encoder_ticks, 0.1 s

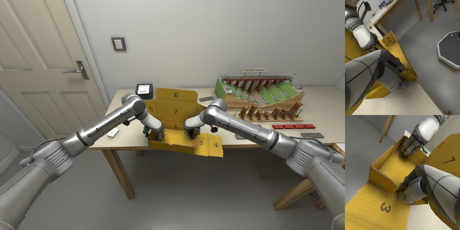R joints 47 41 -53 97 71 -61 -24, 650 -119 868, 5 -9 -99, 24 97 -7, 0, tips 17 39 135, 23 53 134, 6 52 134, -11 49 130. L joints 49 32 -45 90 79 -82 -47, 629 88 883, 2 12 -99, 18 97 12, 26, tips 15 -30 134, 25 -72 135, 6 -73 134, -11 -71 131. Torso joints 774. Base. Camera 139 -2 1480, 75 -2 -66, -2 -100 0
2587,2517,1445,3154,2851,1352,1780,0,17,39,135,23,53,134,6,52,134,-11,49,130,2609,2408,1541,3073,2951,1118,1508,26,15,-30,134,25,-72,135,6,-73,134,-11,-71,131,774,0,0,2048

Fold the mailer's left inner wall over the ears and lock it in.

2582,2512,1440,3145,2852,1357,1772,0,20,67,123,22,41,129,6,48,131,-11,49,129,2606,2408,1547,3068,2958,1122,1499,10,16,-45,131,24,-68,134,6,-70,134,-11,-69,131,773,0,0,2048
